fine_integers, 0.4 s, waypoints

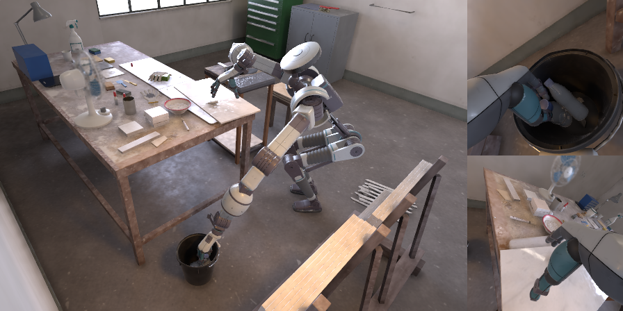R 653 113 917, 0 0 -100, 100 0 0, 119, tips 21 -14 152, 30 130 154, 6 130 155. L 710 723 191, 1 0 -100, -58 -81 0, 23, tips 21 -35 153, 30 -78 154, 6 -78 154. Camera 555 1843 1731, 2 -81 -59, -100 -4 4
65298,11349,91717,22189,22219,45,11900,2126,-1355,15192,2995,12957,15361,573,13025,15452,71030,72280,19060,-29900,9587,-144,2300,2091,-3464,15348,3010,-7846,15446,590,-7762,15421

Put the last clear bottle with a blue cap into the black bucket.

65302,11335,91719,22189,22218,45,11900,2124,-1353,15192,2996,12954,15362,572,13023,15453,70864,72043,19380,-29899,9587,-144,2637,2079,-3230,15357,3007,-8057,15465,590,-7957,15423
